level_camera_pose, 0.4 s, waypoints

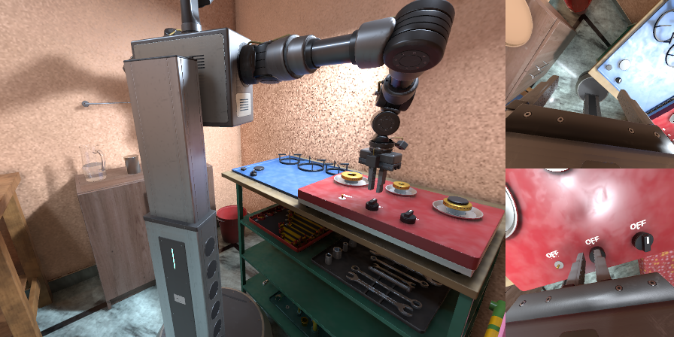R 392 295 704, 0 100 0, 52 0 -86, 18. L -171 43 1422, 0 100 0, 93 0 -37, 110. Base. Camera 436, -1 30 95, 100 2 0
R598574426500600500552500414018 L457511605500600500593500463110 B500500500

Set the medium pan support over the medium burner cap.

R602573433500600500542500409018 L458511606500600500593500463110 B500500499
